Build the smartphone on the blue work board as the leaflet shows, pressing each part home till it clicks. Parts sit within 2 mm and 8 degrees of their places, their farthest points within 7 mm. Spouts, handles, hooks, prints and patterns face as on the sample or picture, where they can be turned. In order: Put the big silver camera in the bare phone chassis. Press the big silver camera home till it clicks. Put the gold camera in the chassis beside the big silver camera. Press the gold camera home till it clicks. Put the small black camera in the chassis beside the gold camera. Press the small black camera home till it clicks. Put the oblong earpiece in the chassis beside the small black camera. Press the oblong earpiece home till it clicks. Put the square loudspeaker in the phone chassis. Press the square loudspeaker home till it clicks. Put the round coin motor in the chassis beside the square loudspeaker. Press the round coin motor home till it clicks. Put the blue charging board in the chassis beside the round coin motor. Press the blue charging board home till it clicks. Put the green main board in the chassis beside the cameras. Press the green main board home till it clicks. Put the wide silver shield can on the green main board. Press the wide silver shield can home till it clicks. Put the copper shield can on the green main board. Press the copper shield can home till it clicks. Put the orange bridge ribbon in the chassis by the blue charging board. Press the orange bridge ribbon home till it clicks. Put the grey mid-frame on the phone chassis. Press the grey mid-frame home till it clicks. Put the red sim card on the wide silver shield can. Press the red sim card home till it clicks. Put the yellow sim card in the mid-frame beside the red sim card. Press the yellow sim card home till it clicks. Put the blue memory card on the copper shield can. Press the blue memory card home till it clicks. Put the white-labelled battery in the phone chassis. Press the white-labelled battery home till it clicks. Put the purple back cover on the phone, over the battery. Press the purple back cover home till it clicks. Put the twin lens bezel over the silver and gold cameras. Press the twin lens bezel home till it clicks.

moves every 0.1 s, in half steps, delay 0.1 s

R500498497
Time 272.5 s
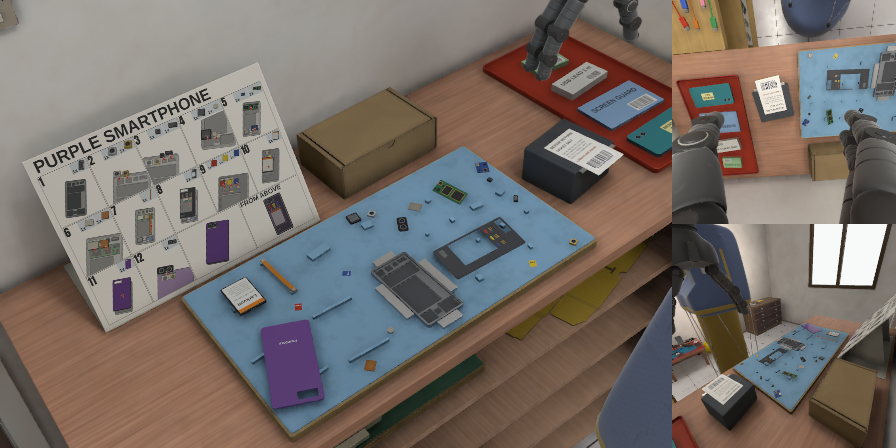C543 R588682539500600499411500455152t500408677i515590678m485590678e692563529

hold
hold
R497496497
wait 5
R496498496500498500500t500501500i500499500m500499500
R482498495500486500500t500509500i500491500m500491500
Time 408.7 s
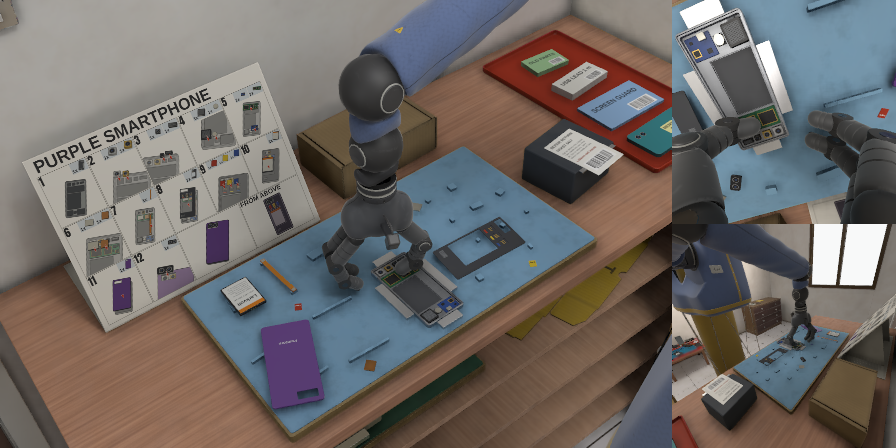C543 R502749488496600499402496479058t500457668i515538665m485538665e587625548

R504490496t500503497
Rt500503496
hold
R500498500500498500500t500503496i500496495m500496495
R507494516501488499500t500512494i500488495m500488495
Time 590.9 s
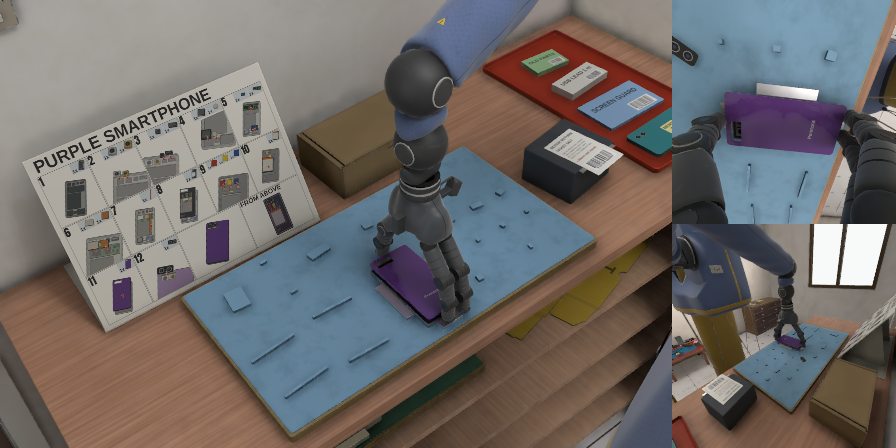C543 R518746482498600497562499422151t500413677i515586678m485585678e593616549

hold
hold
R499496499
R497496497
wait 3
R500500497
R500504497501502501500
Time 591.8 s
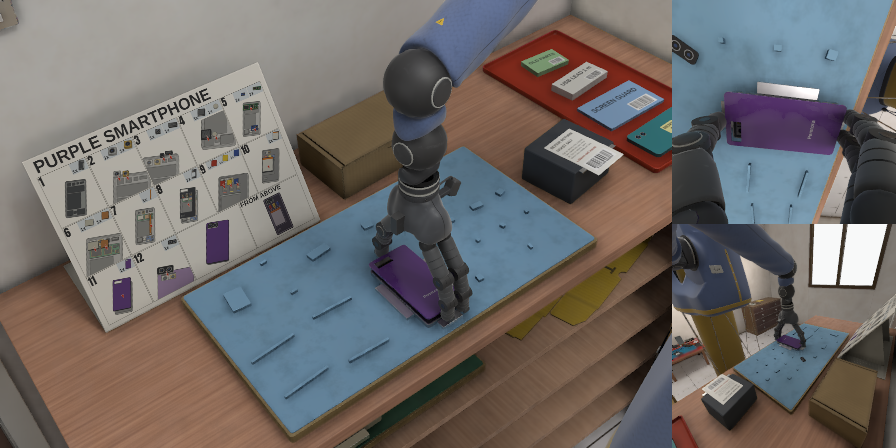C543 R518746482498600497562499422151t500413677i515586678m485585678e593616549

R500504497
R502502496500500500500
hold
hold
hold
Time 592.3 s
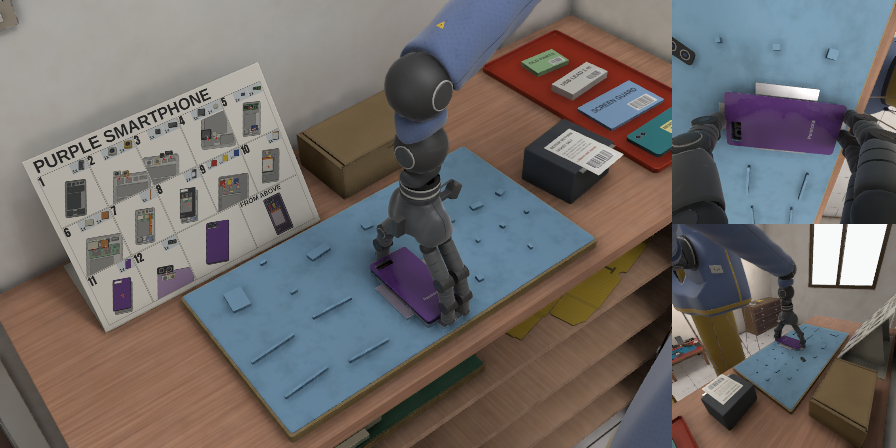C543 R518747482497600498562500421151t500413677i515586678m485585678e593617549

Rt500503501i500497501m500498501
Rt500500501i500500501m500500501
Rt500498500i500502500m500501500
Rt500497500i500503500m500503500
Rt500497500i500503500m500504500
Rm500503500
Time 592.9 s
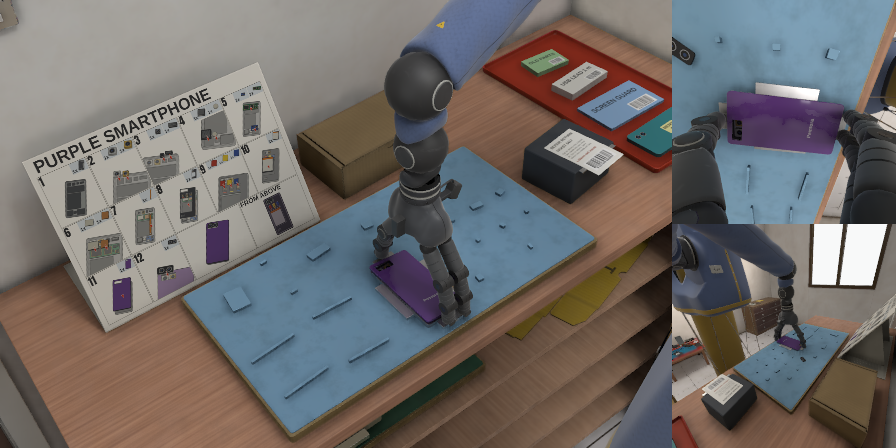C543 R518747482497600498562500421152t500409677i515590678m485589678e593617549

hold
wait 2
R500496497
R500490497
R500482497
R500482497
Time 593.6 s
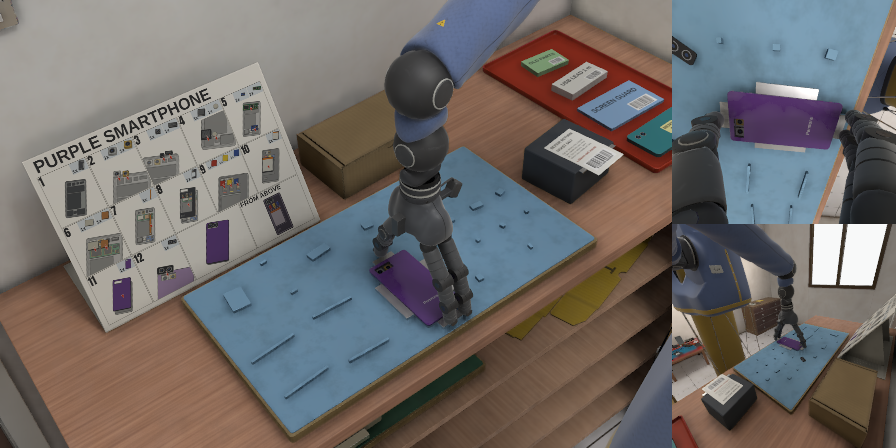C543 R518746482497600498562500421152t500408677i515591678m485590678e593616549

hold
Rm500501500
R499498499
hold
hold
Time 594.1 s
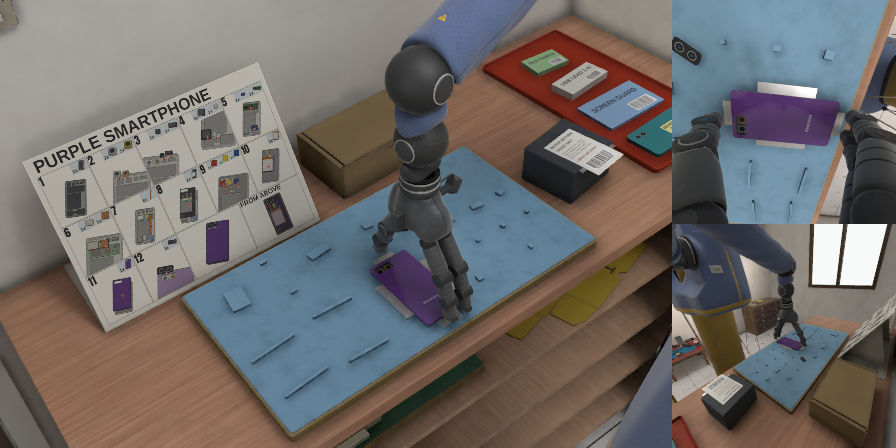C543 R518745482497600498562500421152t500408677i515591678m485591678e593615549

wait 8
Rt500508500i500491500m500491500
Rt500512500i500488500m500488500
Rt500511499i500489499m500490499
Rt500509499i500489499m500491499
R499498496501500499500t500507500i500488500m500490500
Rt500506500i500487500m500489500
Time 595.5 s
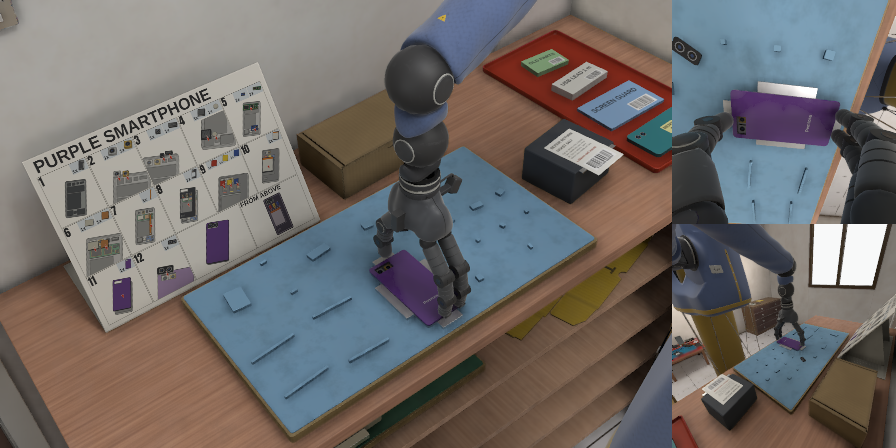C543 R518745482498600498562500421130t500423677i515574678m485575678e593615549

Rt500506500i500487500m500489500
R499498499t500507500i500488500m500489500
Rt500507500i500487500m500489500
Rt500508500i500487500m500488500
R499500496499500499500t500509500i500488497m500489500
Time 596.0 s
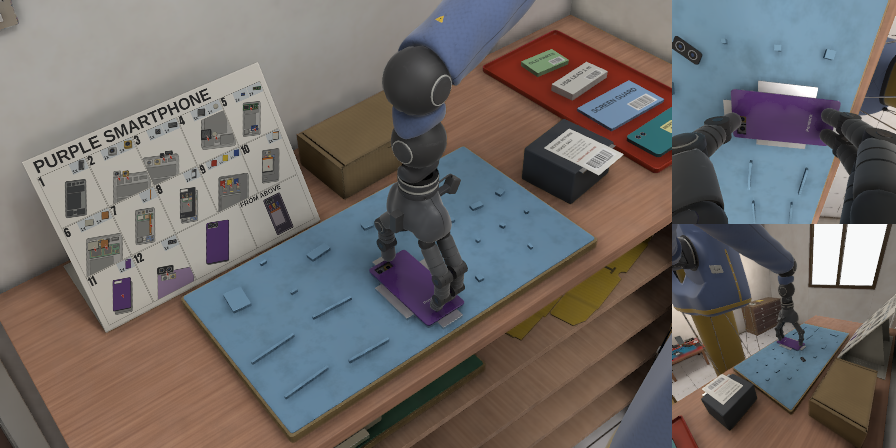C543 R517745482498600498562500421101t500433677i515555678m485559678e592615549

Rt500509500i500488491m500488498
R499498499501500499500t500509500i500487484m500488492
Rt500509500i500488486m500488487
Rt500510500i500496493m500488485
R499498496t500511493i500497497m500496492
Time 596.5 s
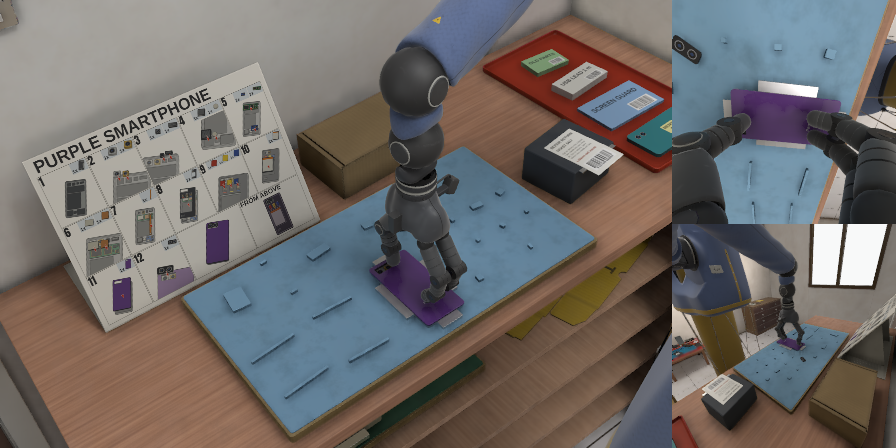C543 R517745482499600498562499421067t500447677i515534662m485538668e592615549

Rt500512488m500497495
Rt500512484m500498498
Rt500511490i500499499m500498498
Rt500509500i500494498m500494497
R500498497500500497500t500498502i500499500m500499500
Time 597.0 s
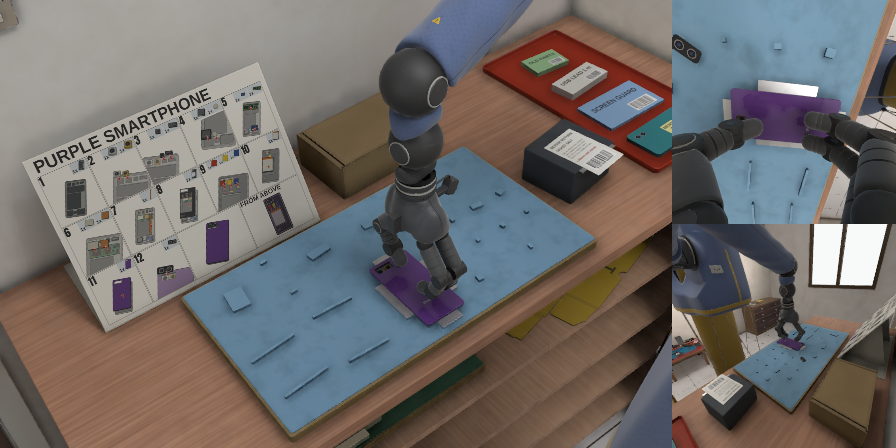C543 R517745481499600498562499421044t500466661i515532660m485533660e591615548

Rt500499497
R497500497t500499497i500501500m500499500
Rt500506496i500495498m500494498e500498500
Rt500499499i500500499m500499500
Rt500499499i500502501m500502501
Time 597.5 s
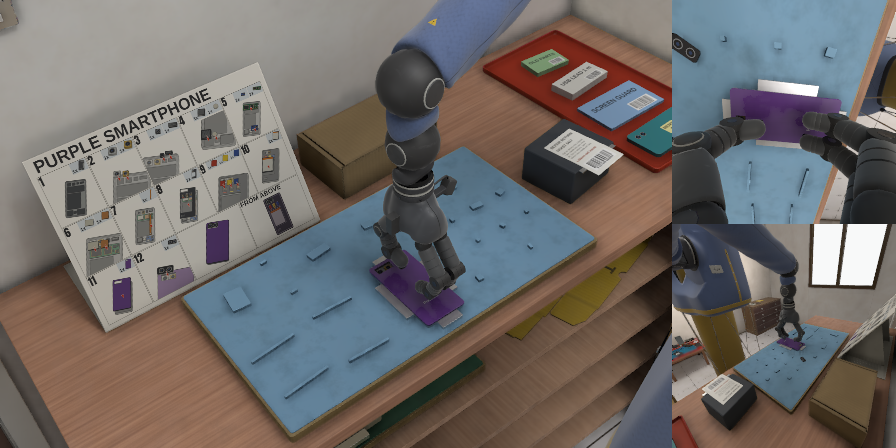C543 R517745481500600498562498421038t500468659i515528659m485528659e590614548

R500498497m500504501
hold
hold
hold
R499500496
hold
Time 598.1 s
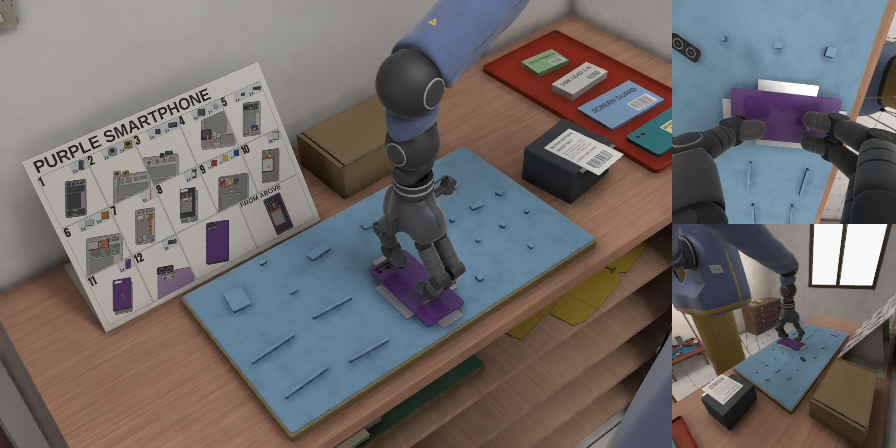C543 R517746481500600498562498421043t500466659i515531660m485532660e590614548

R500500497
R501502499
R501504499
R499506499
R499506499
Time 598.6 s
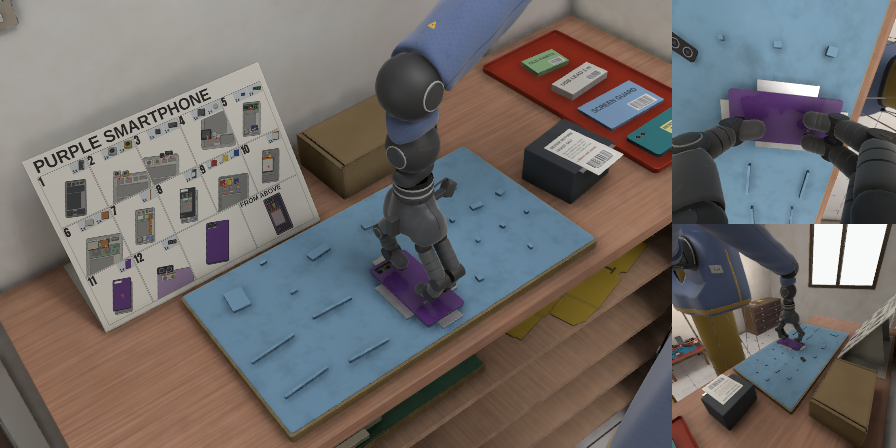C543 R517747481500600498562498421043t500466659i515531660m485532660e590616548

R500506497
R500506497
R500508497
R500508497
R499506496
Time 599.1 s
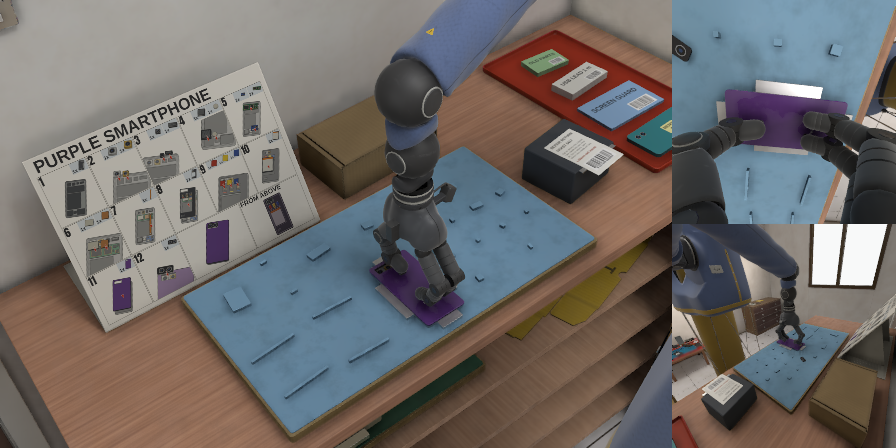C543 R517750481500600498562498421043t500466659i515531660m485532660e589618548

hold
hold
hold
R501508499
R500518500
R500522497t500501500
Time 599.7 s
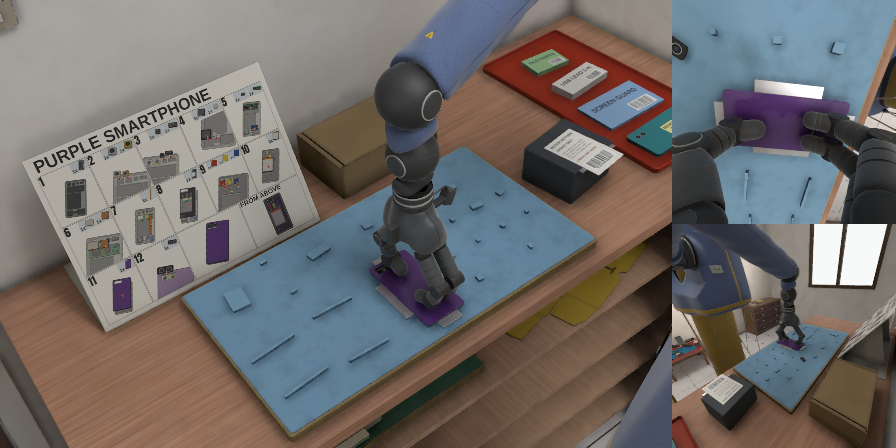C543 R517751481500600498562498421043t500466658i515531660m485532660e589619548

R500530497t500503500i500498500m500497500
R500532497500500497500t500504500i500497500
R500528497
R501512499t500504501i500497501m500497501
R501494499t500501502i500499502e504492502
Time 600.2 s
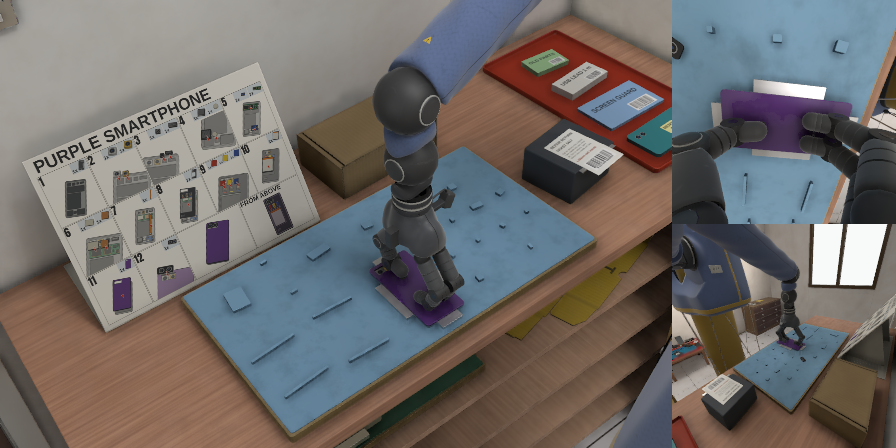C543 R516752481501600498562498421037t500470655i515529657m485529657e588620548

R503482497500500500500t500499502i500500502m500500502
R502476496t500498502
R502480496t500496502i500503502m500503502
Ri500503501m500503501
hold
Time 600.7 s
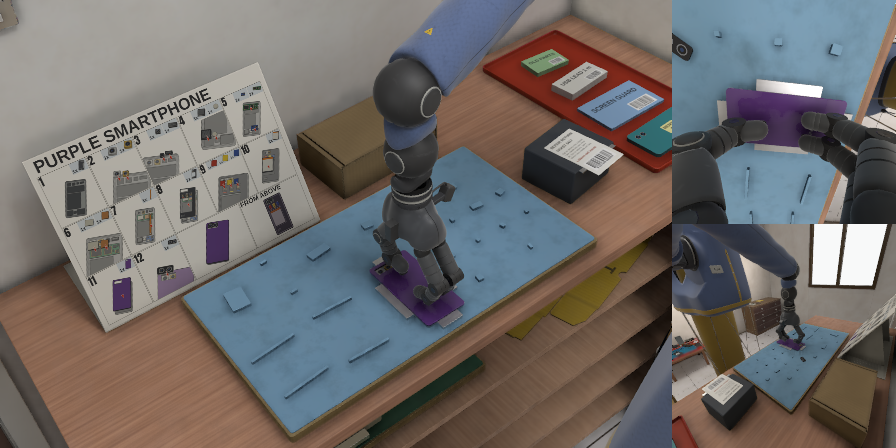C543 R517748481501600498562498421040t500468658i515530660m485530660e589616548

hold
R498490516500486500500t500506500i500496500m500496500
R498482538500470500500t500507500i500489500m500490500
R496482565501452501500i500490500m500490500
R495488585501436501500t500503500i500495500m500495500e538472511
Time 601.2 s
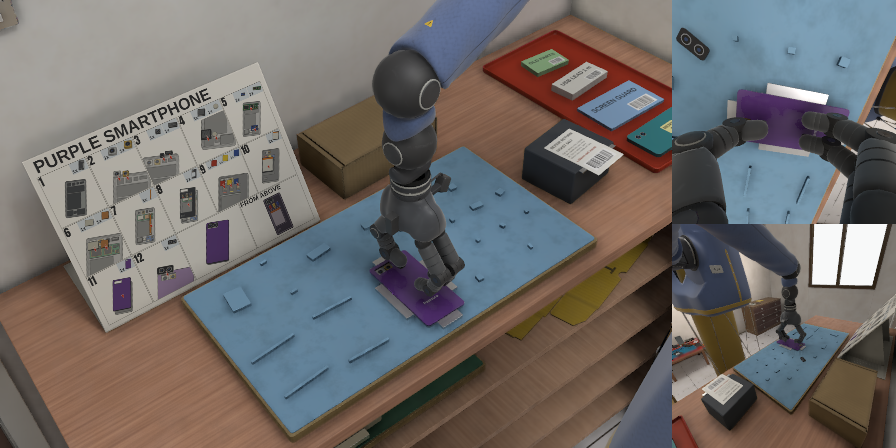C543 R516746488501600498574498432031t500472659i515526660m485526660e594613549

R495494593501430501500i500497500m500497500e537472509
R492498593501430501500t500502500i500499500e534478509
R494504586501434501500t500503500e525486506
R495506579501440501500t500501499i500498499m500498499
R496510554501456501500t500503498i500496499m500496499
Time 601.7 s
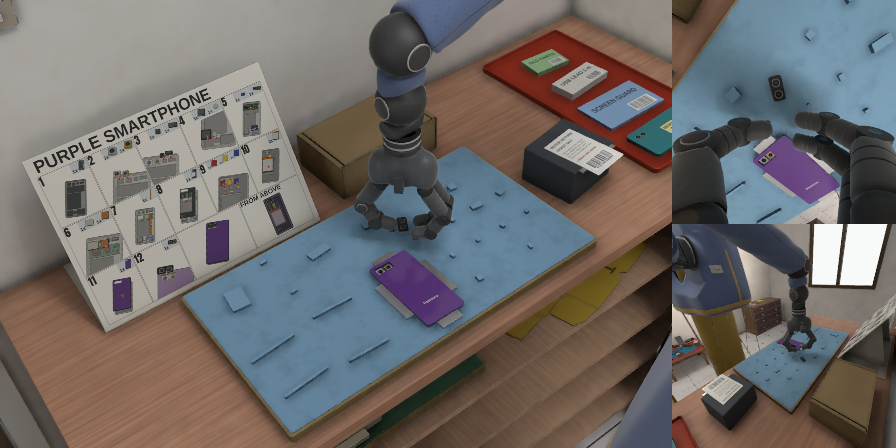C543 R514746511500600499599499485024t500475659i515521660m485521660e601607551

R498512530501474501500t500501500i500499500m500499500
R500508511501488501500i500501501m500501501
hold
R500498497
Ri500501500m500501500
